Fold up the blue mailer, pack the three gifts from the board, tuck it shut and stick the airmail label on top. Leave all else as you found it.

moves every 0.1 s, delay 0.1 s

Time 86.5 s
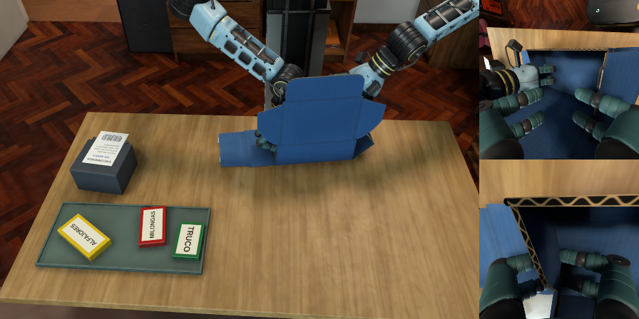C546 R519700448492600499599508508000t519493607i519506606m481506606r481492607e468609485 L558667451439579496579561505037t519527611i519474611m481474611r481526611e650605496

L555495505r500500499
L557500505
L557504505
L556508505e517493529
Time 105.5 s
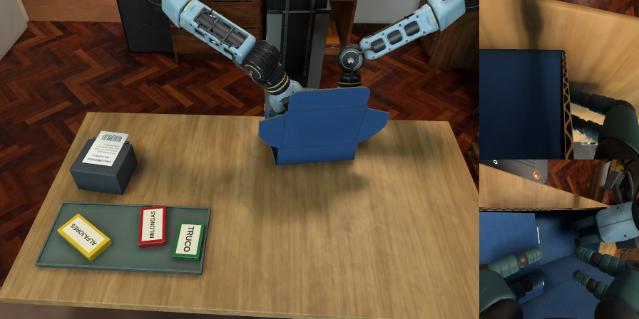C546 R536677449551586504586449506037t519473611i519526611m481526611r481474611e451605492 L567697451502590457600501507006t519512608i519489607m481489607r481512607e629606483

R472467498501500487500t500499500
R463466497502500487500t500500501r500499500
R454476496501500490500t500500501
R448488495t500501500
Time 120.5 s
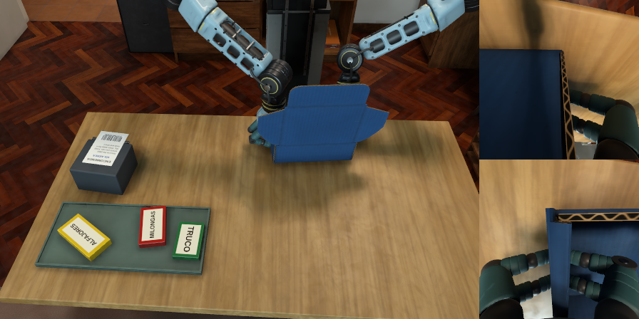C546 R516698450500600500600500505006t519488606i519511606m481511606r481489604e463602486 L566697451502590457600501506007t519511607i519488608m481487607r481511607e629606483

R501507501t500502495i500498498m500496496r500500504
R500507501t500502495i500499498m500497496
R500508501i500500499m500498497r500502500
R500509501i500501500m500499498r500503498e504503499
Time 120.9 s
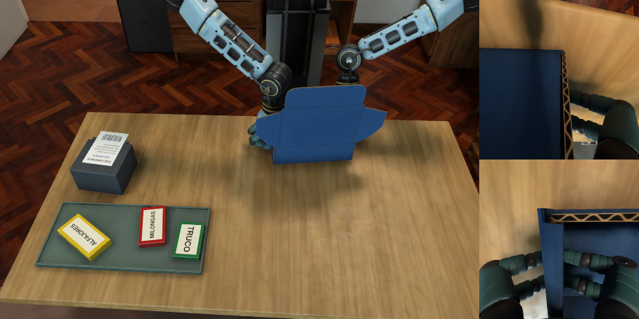C546 R516700450500600500600500505008t519487606i519511605m481510605r481487608e463603486 L566697451502590457600501507007t519511607i519488608m481487607r481511607e629606483

Rt500508494i500496501m500494499r500508497
Rm500495500
hold
Rt500503499i500495497m500495499r500509494 L502507499497500499500
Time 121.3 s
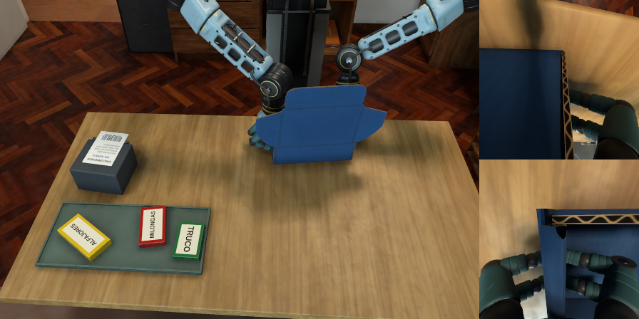C546 R516701450500600500600500505005t519489606i519509605m481509604r481488607e464603485 L566697451502590457600501507007t519511607i519488608m481487607r481511607e629606483

Rm500495498
Rr500508494
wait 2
R500502500497500499500i500497498m500496499r500507496
R500497500493500499500t500502499i500498499m500498500r500506497 L502506499m500502499r500499499
R500493500489500499500i500499499m500499500r500505497
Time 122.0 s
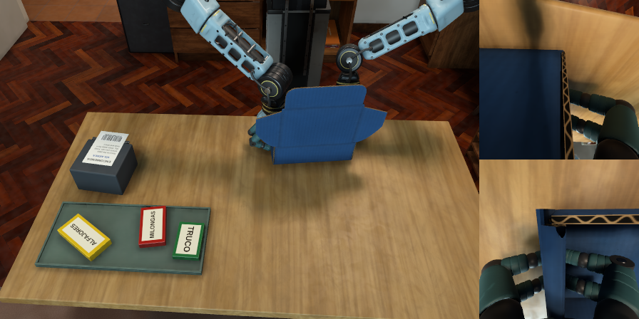C546 R516701450500600499600500505004t519488606i519509605m481509604r481488607e464603485 L566697451502590457600501506007t519511607i519488608m481487607r481511607e629606483

R500491500487500498500t500501500i500499500r500504497
R500491500485500498500i500499500e487492504 L501505500497500499500
R500493500483499498500r500503497e485500506
R500496500482500499500i500499500e487505506 Li500503498
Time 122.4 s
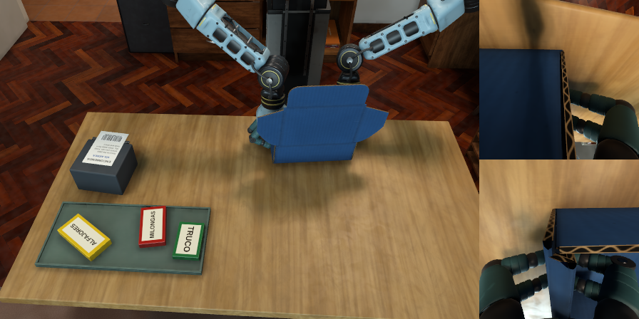C546 R516698449501599485600500505006t519488607i519510607m481510607r481488608e460600486 L566697451502590457600501506007t519511607i519488608m481487607r481510607e629606483

R500496500482500499500t500500499i500499499r500502498e490505505 L500505499
R500497500482500499500t500500499
R501497500483500498500t500499500 L500505499
R501500500488500499500t500500501 L500506499
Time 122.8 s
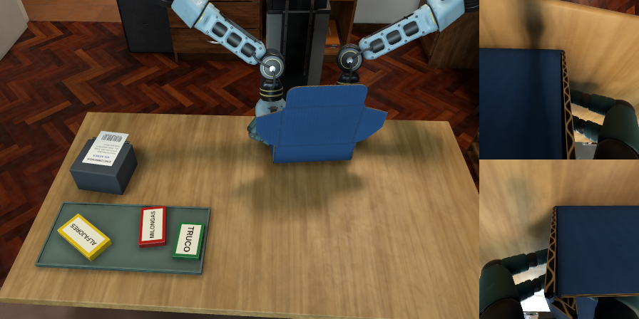C546 R516697448502593464600500506007t519488607i519511607m481510607r481488608e456601488 L566697451501590457600501506007t519511607i519488608m481488607r481510607e629606483

R501504500i500499499m500498498 L500508499
R501507500t500501500r500503498 L501509499
R501510501 L501510500
R501512501 L501511499
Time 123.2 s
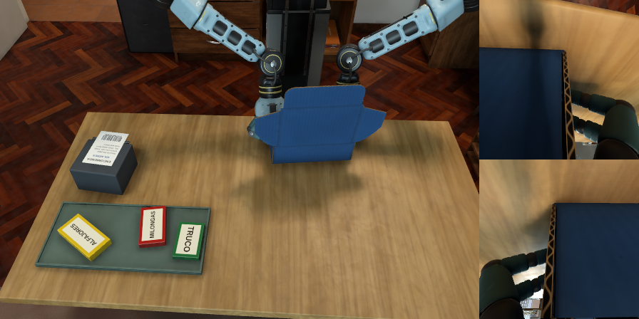C546 R516697448503590456600499506007t519487607i519511607m481510606r481487608e455603489 L566697451501590457600501505006t519511607i519489607m481488607r481511607e629606483

R500514501m500500501 L501513499
hold
hold
hold
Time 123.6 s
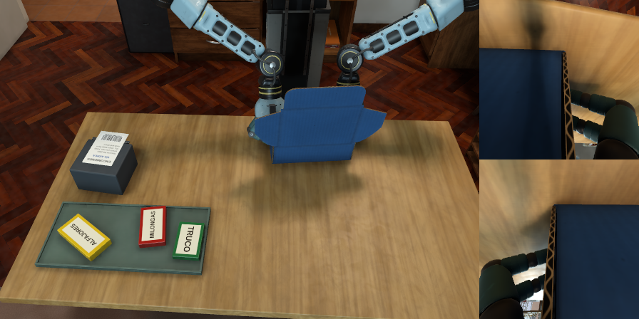C546 R516697448503590457600499506007t519487607i519511607m481510606r481488608e455603489 L566698451501591458600502505006t519511607i519489607m481488607r481510606e629606483

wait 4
Rr500501499
Rr500501500
Rt500498500i500502500m500502500r500498500
hold
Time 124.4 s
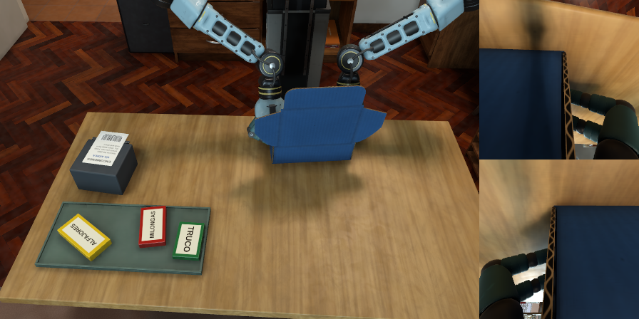C546 R516697448504591458600499506007t519487607i519511607m481510607r481487608e455603489 L566698451501591458600502505006t519511607i519489607m481488607r481510606e629606483

Rt500498500i500502500
R500512499
Ri500501500m500501500
hold
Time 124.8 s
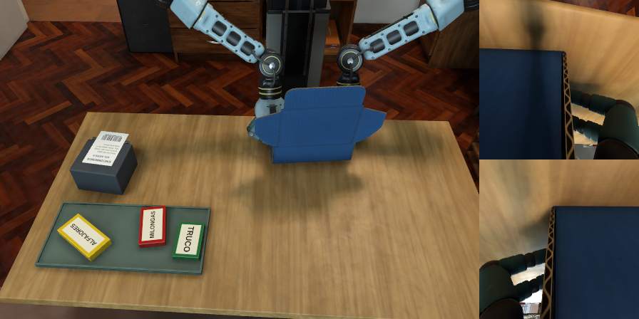C546 R516697449504591459600498506011t519485607i519513607m481512607r481485608e455603489 L566698451501591458600502505006t519511607i519489607m481488607r481510606e629606483

Rt500503502i500502502m500497502r500499501
hold
Rt500504501
Rt500499500i500499500m500501500r500501500
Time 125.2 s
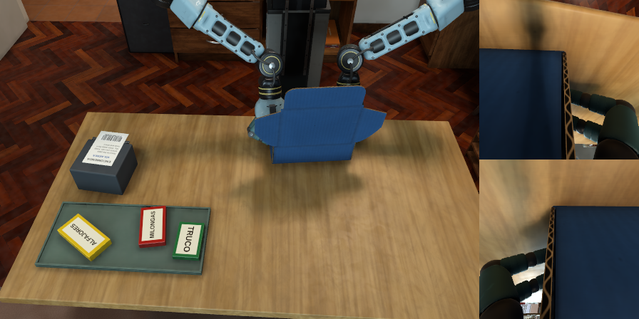C546 R516697449504591459600498507011t519487609i519514608m481511608r481485608e455603489 L566698451501591458600502505006t519511607i519489607m481488607r481510606e629606483

Rt500501498i500496498m500499498r500504498
R500513499495501501500t500502497i500494496m500496496r500506496
Ri500495497
Rt500504498i500496498m500495497r500506497
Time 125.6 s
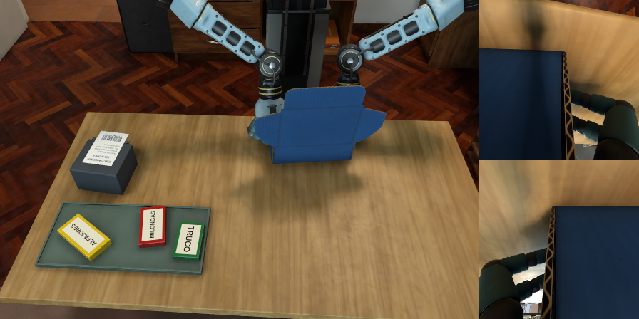C546 R516698448504591459600498507009t519487608i519512607m481510608r481486608e455603489 L566698451501591458600502505006t519511607i519489607m481488607r481510606e629606483

R500512499
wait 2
R500507501495503503500 L501507498496500496500t500499499i500503498m500502499r500498499
R499502502495505506500i500498499 L501502498496500494500i500504498m500503499r500497499e488499495
R499500503494506509500 L502500498496498490500
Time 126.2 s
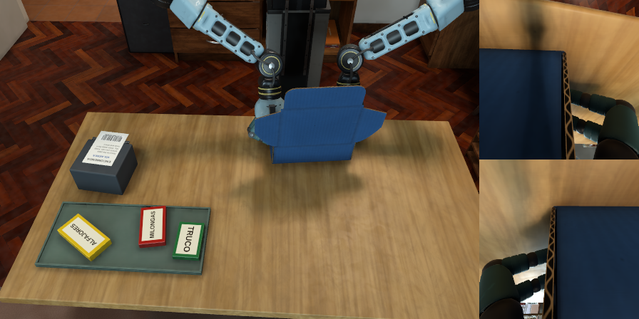C546 R516697449504591459600498506006t519488608i519510606m481509607r481487608e455603489 L566698451501591458600501505006t519511607i519489607m481488607r481510606e629606483

R500499503494507511500 L502500499496495488500
R500501502495506511500 L501501500497495488500m500503498
R500503501496505509500i500497498 L501503500498495491500
R500507501497503506500 L501507500498497494500
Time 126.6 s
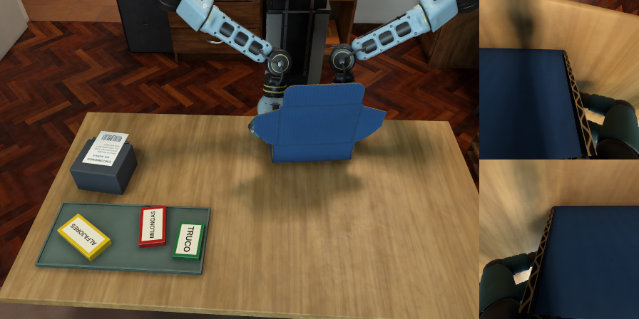C546 R516697449492590457600508499005t519488608i519510607m481509608r481488608e459604487 L566697451512590457599491508006t519511607i519489608m481488607r481510607e623606481

R500509502 L501510500r500497497
R500510502i500498500 L501511501
R500511502 L501511501i500502500m500501500
R500511501 Li500502500m500501500r500497499
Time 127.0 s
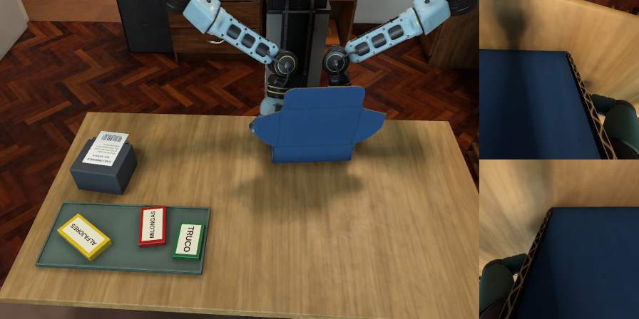C546 R515698449487588455599513496004t519488607i519509605m481509607r481488608e462605486 L566698451517588456598486511005t519512607i519490605m481489606r481511607e620607480

hold
hold
hold
hold
R500504502499501500500e503500499 L502507500499502500500
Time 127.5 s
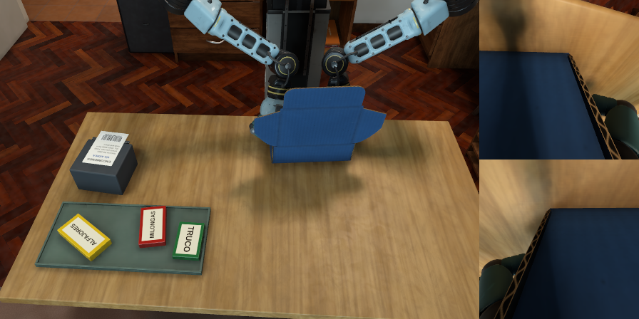C546 R516698449486589456599514496005t519488607i519509605m481508606r481487607e463605486 L566699451518588457598486511005t519512607i519491605m481490606r481511607e620607480

R500499503t500502499i500499500m500498499r500504498 L502505499
R500497502t500501500m500499500r500501500 L502505499499503500500
R500496502t500499500i500501500m500501500r500499500
R500496500505500500500t500498499i500502499m500502499r500498499
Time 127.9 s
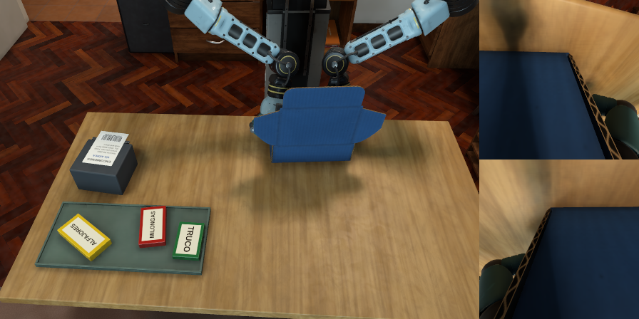C546 R515698449485589456599514495005t519487608i519509606m481509607r481487608e463604486 L566698451517588456599486510005t519512607i519491605m481490606r481511607e620607480

R500497499512500500500t500500499i500500499m500500499r500500499
R500498499517500500500t500498499i500502499m500502499r500498499
R501499499519500500500t500497500i500503500m500503500r500497500 Lr500496498
R501499498519500501500i500504500m500504500
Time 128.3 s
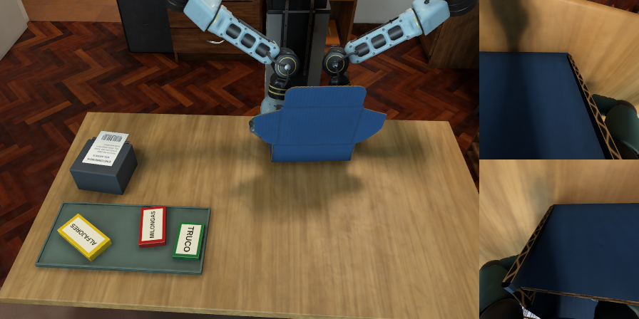C546 R515697450485594469599515497009t519485607i519511606m481511606r481485607e463603486 L566698451517588456599486509005t519512607i519491605m481490606r481512607e620607480

R501499498519500501500t500497500i500507500m500508500r500497500
R501499498519500501500t500497501i500508502m500509502r500497501
R502499499518500500500i500508502m500509502
R501499500513500500500i500507503m500504502r500498501
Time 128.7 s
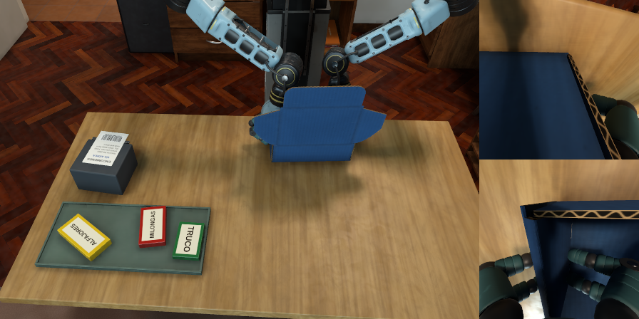C546 R515696449484598492599516500021t519481608i519519607m481519607r481482608e466603485 L566698451517588456599486509005t519512607i519491605m481490606r481512607e620607480

Rt500499501m500500502
Ri500503502
Ri500498501
R500501500i500497500
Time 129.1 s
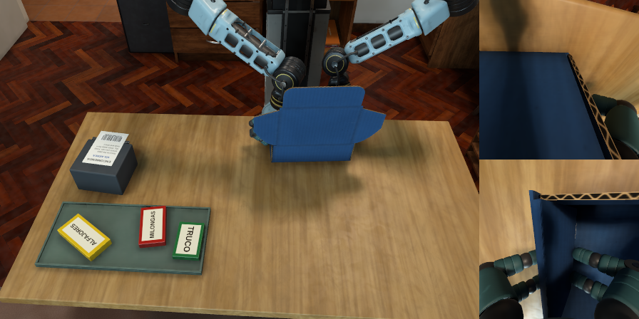C546 R516696449485599500599515502028t519480609i519524609m481521609r481480609e467605485 L566698451517588456599486509005t519512607i519491605m481490606r481511607e620607480

hold
Rt500502500i500495499r500502500
R501503503500501497500t500502499i500497498m500497499r500502499
R502506506500502495500t500504497i500494496m500493496r500506496
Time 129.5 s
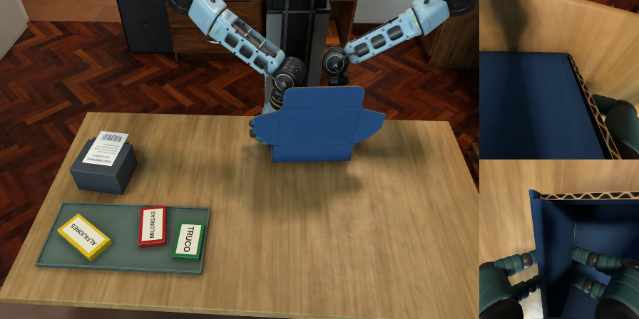C546 R516696449485599500599515502023t519481609i519520609m481520609r481481609e467605485 L566698451517588456599486509005t519512607i519491605m481490606r481511607e620607480

R502507505500501495500t500507495i500489492m500488492r500511493
R500506503t500508495i500487492m500487491r500513492
R500504501t500509494i500487490m500487490r500514490
R500503501i500492495m500492495r500512492e502499499
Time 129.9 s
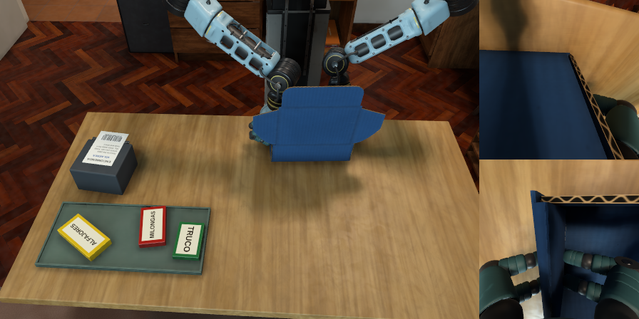C546 R516698451490599500599510500007t519487606i519510603m481510603r481488604e465606485 L566699451517588456599486509004t519512607i519491604m481490606r481511607e620607480

R502501501500500500500t500509494i500491497m500491497r500514493
R502501501m500491498r500513494
L502505499499500500500
Ri500491495m500491495r500513492
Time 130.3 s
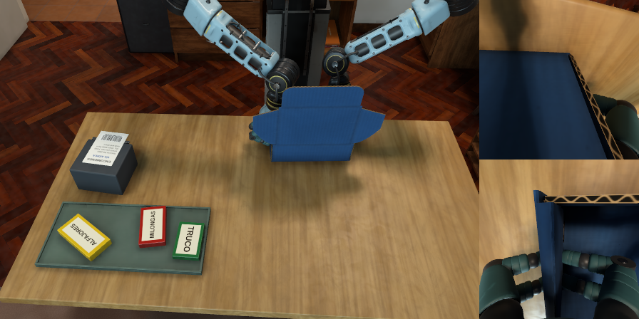C546 R515698451490600499600510500003t519489606i519509604m481508604r481489605e465605485 L566699451517588456599486509004t519512607i519491604m481490606r481511607e620607480

hold
Rm500491495
hold
Ri500493495m500492496r500512492
R501501501498500500500t500505496i500496498m500496499r500509495
R501500501494500500500t500504498i500498500m500498501r500507497
R501499501491501500500t500503498i500499501m500499502r500505498
R501498501489501501500t500502498i500500501m500500501r500505498
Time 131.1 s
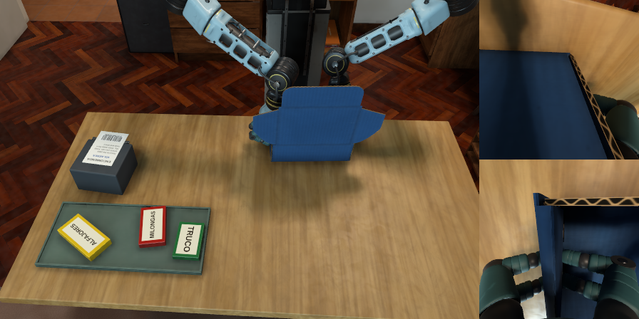C546 R515698451490599496600509499004t519489606i519509604m481509605r481489606e464605486 L566699450517588456599486509004t519512607i519491604m481490606r481511607e620607480

R501498501487501501500t500502499i500501502r500504498
R501498500484500500500
R501498499482500500500t500501499i500501502m500499499
R501498499481500500500r500503497
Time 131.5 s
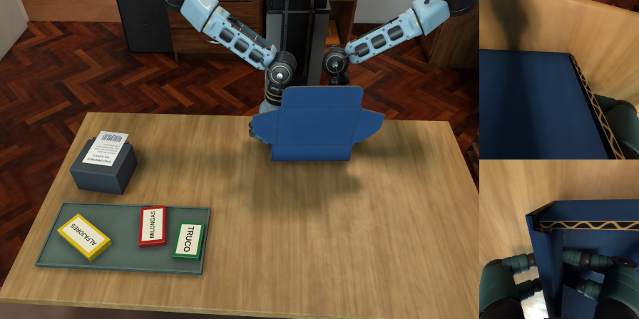C546 R515697450490598482599510497005t519489606i519511605m481511608r481489607e462603486 L566699450517588456599486509004t519512607i519491604m481489606r481511607e620607480

R501498499481500500500
R502499499482500500500t500500501e501502500
R502502500487500500500
R502506500r500502498
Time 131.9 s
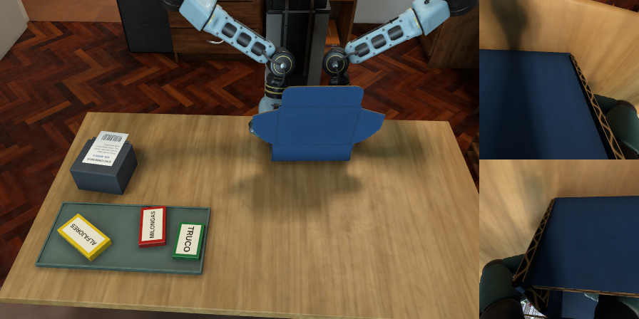C546 R515697449489591460599509494006t519489606i519511606m481511608r481489607e460603487 L566699450517588456599486509004t519512607i519491604m481489606r481511607e620607480

R501510500m500499499
R501512501t500503500i500498500m500497499r500505498
R501513501t500502500m500497498r500504498
R501513500
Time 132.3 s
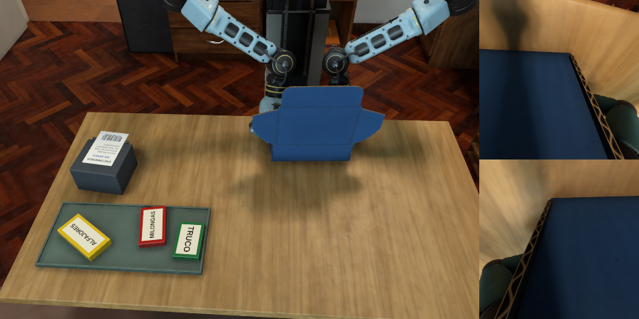C546 R515697449489589456599509494007t519488607i519511606m481511607r481488607e461604487 L566698450517588456599486509004t519512607i519491604m481489606r481511607e620607480

R500513500
hold
R500512500
hold
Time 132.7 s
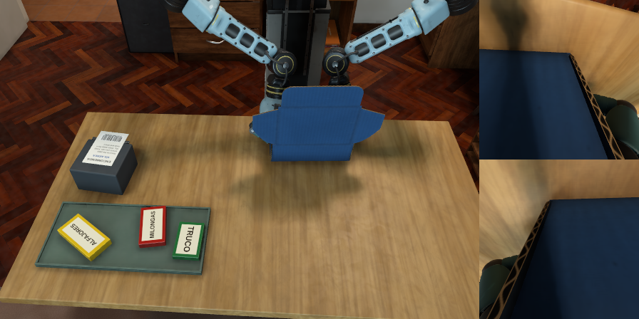C546 R516698449488590457599510493006t519488608i519510606m481510606r481488607e462604486 L566699450517588456599486509004t519512607i519491604m481489606r481511607e620607480

hold
R500506500497499499500 L501502499499504503500
R500501501m500499500r500504499 L501499499499507505500i500500501r500498499
R500498501t500501500r500501500 L501496499t500499500r500499500
R500495502t500499500i500501500m500501500r500499500 L502493500499504503500t500501500i500499500m500499500r500501500
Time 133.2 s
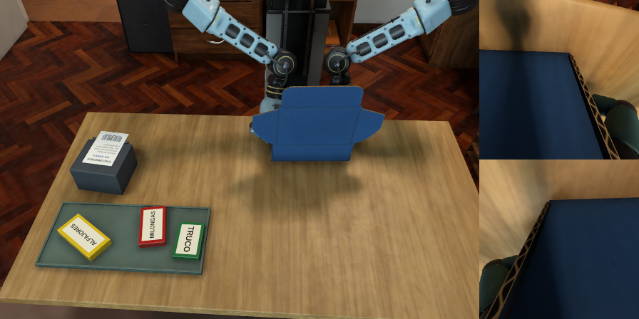C546 R516698449488590458599510493006t519488608i519510607m481510606r481488607e462604486 L566698450514589456599488506005t519513607i519491605m481489606r481512607e621607480

R499494505t500497499i500503499m500503499r500497499 L502492501t500503499i500497499m500496500r500502499
R499494509t500495499i500505499m500505499r500495499 L501493503t500504499i500496499m500495500r500504499
Ri500504499 L501495503r500503499
R499498505
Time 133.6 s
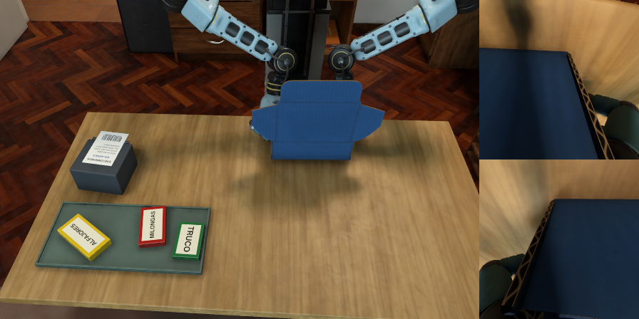C546 R516696450488589456599509493012t519485608i519513607m481512606r481485607e460603487 L567696450511588455599490504011t519515607i519488605m481486606r481514607e624605481

Rr500499500 L500499501500501501500i500499499m500499499
Rr500501500
Rr500501500
hold
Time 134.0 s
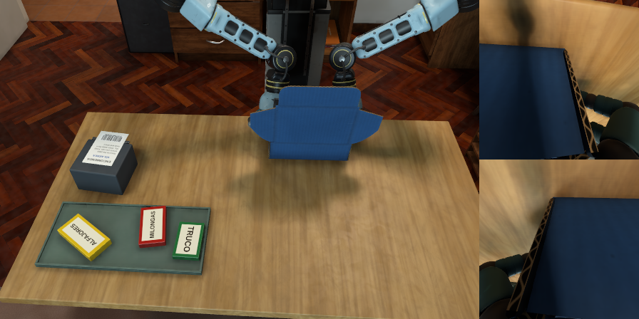C546 R516696451489589455599509493018t519482608i519516607m481515606r481483607e460603487 L566696450510589455600491503015t519517607i519486605m481484606r481516607e625605481

Li500501499
hold
Ri500498499
hold
R500500501 Li500502500
L501500501
R500500502 L501500502
Ri500498499
hold
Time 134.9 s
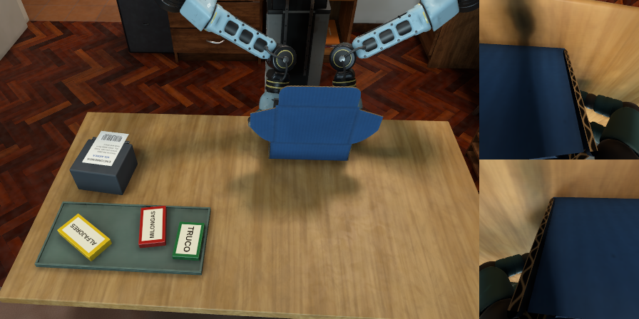C546 R516696452489589455599509493017t519482608i519516607m481515606r481483607e460603487 L566696451509589455600491503015t519517607i519486605m481484606r481516607e625605481

hold
R500500501504501500500 L498500501505502502500t500503501i500496501m500497502r500504501
R500500501508501500500 L495499501511505505500t500506502i500491503m500493503r500507502
R500499502512501499500e503494498 L493498500514506507500t500506502i500489504m500493503r500507502
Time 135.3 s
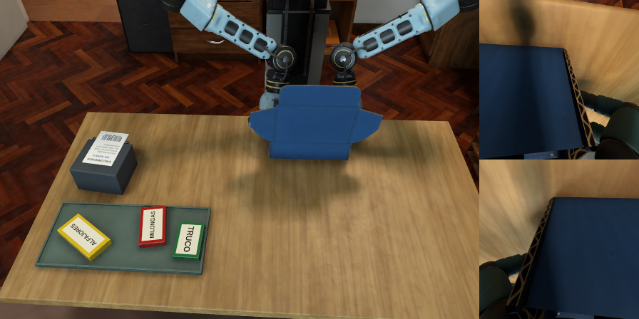C546 R516696452489590457599509493017t519482608i519516607m481515606r481483607e460603487 L566696451508590457600492501017t519519608i519485605m481483606r481518607e625605481

R500499502513501499500 L492497500515506508500t500505502i500491504m500494503r500506502
R500499502513501499500 L493496500514505508500t500504501i500494503m500495502r500505502
R501500502513501500500i500498498 L494496501513504508500t500504502i500496503m500496503r500504503
R500500502513501500500 L495495501512503508500t500503502i500497502m500496502r500503502
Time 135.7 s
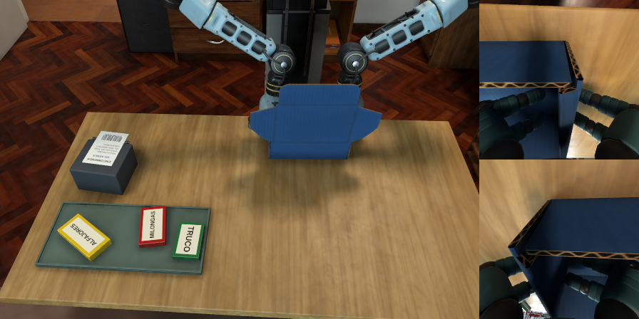C546 R516696452489595472599509493017t519482608i519515607m481515606r481483607e460601487 L563695451497597474600501494033t519525610i519475610m481476610r481525610e628603482

R500500502513501500500 L496494501512502508500t500503503i500497503m500496503r500503503
R500500502513501499500i500499499 L497494501511502508500t500503503i500497503r500503503
R500500502513501499500 L497493501511502509500t500505504i500494505m500494505r500507505
R500500502512501500500i500499500 L498492501512501511500t500505504i500494504m500494504
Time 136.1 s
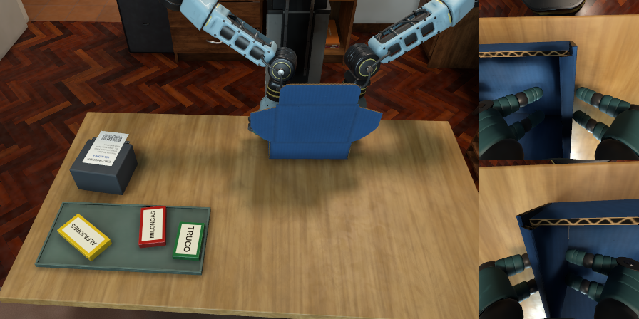C546 R516696453490599488599510493016t519482608i519515606m481515606r481483607e461602486 L562693452488599489599512492041t519529613i519472613m481472613r481528613e631602483

R500499502511501500500 L497490500512501512500t500504503e509502505
R500500501508501500500 L499492500508500509500
Lm500499501
R500500501t500501500i500501500r500501499
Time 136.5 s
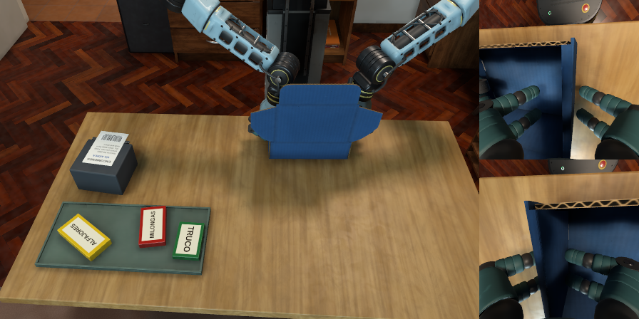C546 R516696454490600500599510493016t519482608i519514606m481515606r481483607e463603486 L561690452476597501597524493050t519533617i519467616m481467616r481533616e634603484

Ri500501501m500500501
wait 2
L501502501500500499500t500498500i500502500m500502500r500498500
L502504501t500495499i500508498m500508498r500492498
L503505502500499498500t500497499i500504499m500504499r500496499
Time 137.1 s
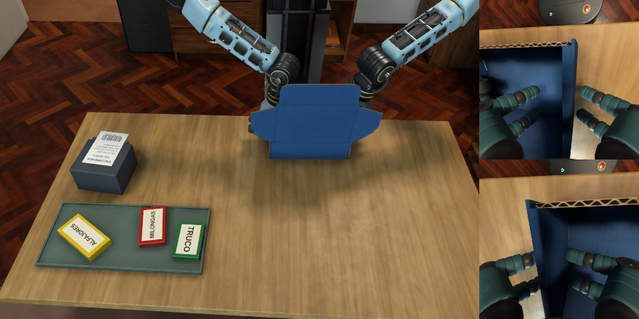C546 R516696454490600501599510493016t519482608i519515607m481515606r481483607e463603486 L561691452476597501597524493049t519533617i519467616m481467617r481532616e634603485

L504505502500499498500t500493497i500512496m500512496r500488496
L504506502500499498500t500497496i500502496m500502496r500498496
L504506501500499498500t500498496i500501496m500501496
L504506501500499498500t500499497i500498497m500498497r500502497
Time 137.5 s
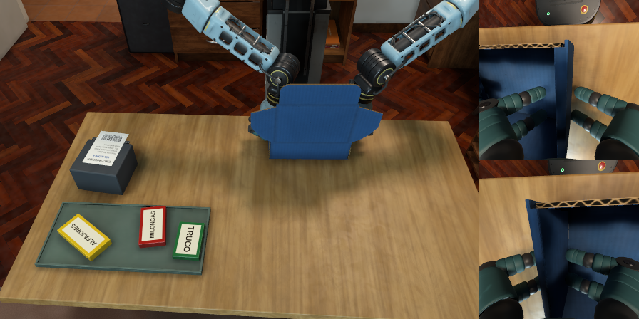C546 R516696454490600501599510493016t519482608i519515607m481515606r481483607e463603486 L562693452478597501597522495035t519527613i519476613m481475613r481524613e634604485

L504505501500499498500t500499497i500500497m500500497r500500497
Rm500499500 L503504501500499498500t500498498i500501498
L502503501500499498500t500498498i500503498m500502498r500497498
L502503501t500496499i500504499m500503499r500496499
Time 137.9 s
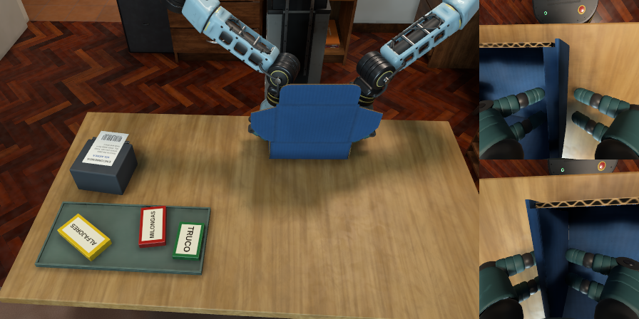C546 R516696454490600501599510493016t519482608i519515607m481515606r481483607e463603486 L564695452480598501598520496034t519525610i519475610m481475610r481525610e633604485

L502503501t500496499i500504499m500504499r500495499
L501503501499500499500t500495500i500505500m500505500r500495500
L501502501t500495500i500505500m500505500r500495500
Rr500500501 L501502501500500499500t500495500i500505500m500505500r500495500
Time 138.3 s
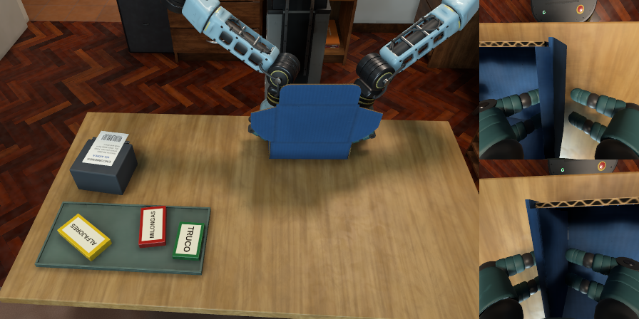C546 R516696454490600501599510493016t519482608i519515607m481515606r481483607e463603486 L564696452481598501598519496025t519520609i519480609m481479609r481520609e633605484

L501501501500500499500t500496500i500504500m500505500r500496500
L501501501t500497498i500505497m500505497r500495497
Lt500499500i500502500m500502500r500499500
Lt500497499i500504498m500504498r500496498
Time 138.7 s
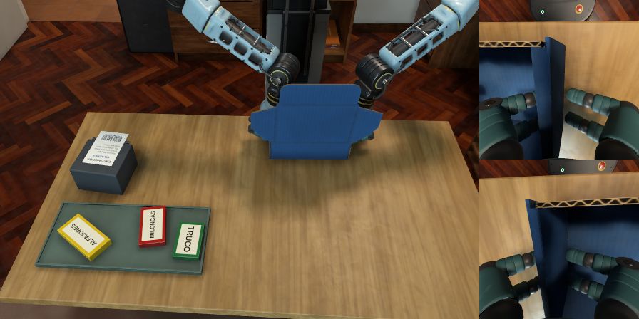C546 R516696454490600501599510493016t519482608i519515607m481515606r481483608e463603486 L565697452482598501598518496015t519516608i519485608m481484608r481515608e633605484

Rr500500499 Lt500496501i500503501m500504501r500497501
Lt500496501i500504501m500504501r500496501
Lt500496501i500498501m500499501r500497502
Lt500495500r500496501
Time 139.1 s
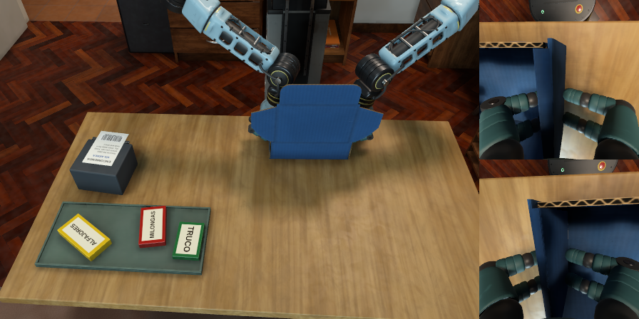C546 R516696454490599501599510493016t519483608i519515607m481515607r481483607e463603486 L565697452482598501598518496008t519512609i519487609m481487609r481512608e633605484

Lt500497497i500505497m500505497r500496497
Lt500494494i500514491m500514491r500490492
Rm500500499 Lt500491491i500520485m500520484r500486486
Lt500491492r500486487
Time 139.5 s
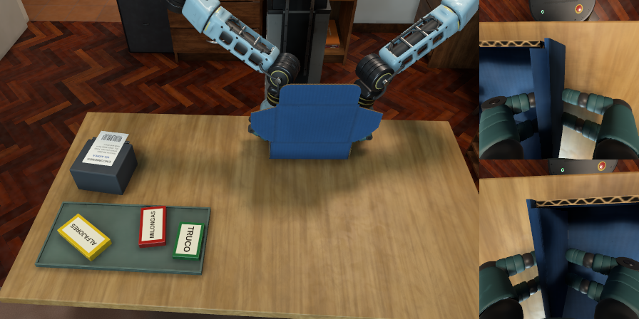C546 R516696454490600501599510493016t519483608i519515607m481515607r481483607e463603486 L565697452482598501598518496004t519509608i519489608m481489608r481509608e633605484

R499500501497500500500 Lm500516486
R499500502490500501500
R498500502485499501500
R499499502482499501500m500499500
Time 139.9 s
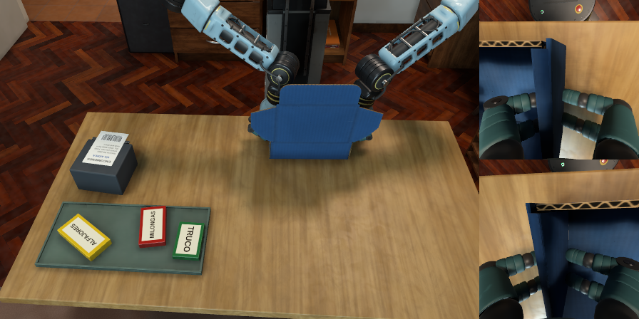C546 R516696454489599494599510493016t519483608i519515607m481515606r481483607e463603486 L565697452483598501598517496003t519509607i519490608m481490608r481509607e633605484

R499499503481499500500
R499499502480499500500e498495500
R499500502481498500500
R499500502481498501500
